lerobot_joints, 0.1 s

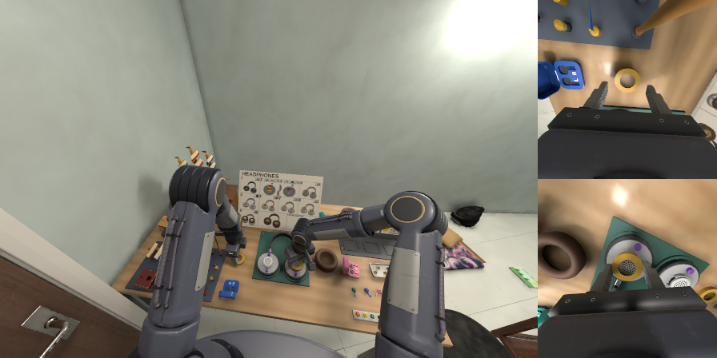R joints 3 58 26 104 -64 47 -140, 434 -62 61, 0 0 -100, -48 88 0, 54. L joints -20 53 -29 107 7 25 84, 447 197 52, 0 -1 -100, 100 -1 0, 69. Torso joints 583. Base. Camera 59 10 809, 77 10 -63, 12 -99 0
{"right_j1.pos": 2.8, "right_j2.pos": 58.2, "right_j3.pos": 25.8, "right_j4.pos": 104.2, "right_j5.pos": -63.8, "right_j6.pos": 47.2, "right_j7.pos": -140.2, "right_grip.pos": 49, "left_j1.pos": -19.6, "left_j2.pos": 52.5, "left_j3.pos": -29.1, "left_j4.pos": 106.5, "left_j5.pos": 7.0, "left_j6.pos": 25.3, "left_j7.pos": 84.0, "left_grip.pos": 63, "t1.pos": 583.4, "forward.pos": 0.0, "left.pos": 0.0, "turn_left.pos": 0.0}

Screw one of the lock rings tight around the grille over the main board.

{"right_j1.pos": 2.5, "right_j2.pos": 58.4, "right_j3.pos": 25.9, "right_j4.pos": 104.1, "right_j5.pos": -63.8, "right_j6.pos": 47.3, "right_j7.pos": -140.0, "right_grip.pos": 45, "left_j1.pos": -19.6, "left_j2.pos": 52.6, "left_j3.pos": -29.1, "left_j4.pos": 106.5, "left_j5.pos": 7.0, "left_j6.pos": 25.3, "left_j7.pos": 84.0, "left_grip.pos": 63, "t1.pos": 583.4, "forward.pos": -0.1, "left.pos": 0.0, "turn_left.pos": 0.0}
